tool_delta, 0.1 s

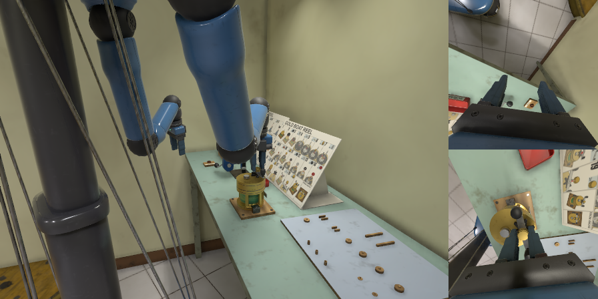R 115 362 935, 0 100 0, 97 0 23, 23. L -227 365 1198, 2 99 14, -59 -10 80, 64. Base. Camera 527, -1 30 96, 100 3 0

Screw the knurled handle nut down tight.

R500500500500500529477 L500500500 B500500500
